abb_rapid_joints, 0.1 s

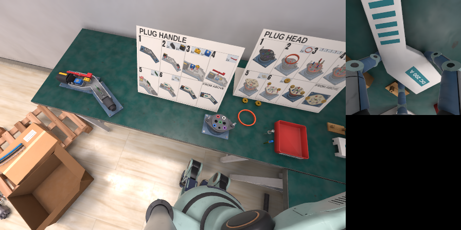R joints 43 57 50 8 65 -167, 466 -463 22, 0 0 -100, -51 86 0, 91, tips 0 -55 147, 49 29 146, -44 19 146. Torso joints 189. Base. Camera 28 235 642, 32 16 -93, 45 -90 0
MoveAbsJ [43.1,57.3,50.1,8.0,65.1,-166.6], vmax, fine, tool0;
g_MoveTo 90.8;
Set_thumb [0.0,-55.3,146.7];
Set_index [49.0,28.8,146.4];
Set_middle [-44.0,18.9,146.3];
Set_torso [188.8];
Set_base [0.0,0.0,0.0];

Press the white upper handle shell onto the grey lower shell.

MoveAbsJ [43.2,57.1,50.2,8.0,65.2,-166.6], vmax, fine, tool0;
g_MoveTo 75.7;
Set_thumb [0.0,-38.4,145.1];
Set_index [18.8,8.8,140.4];
Set_middle [-18.2,17.5,142.2];
Set_base [0.0,0.1,0.0];
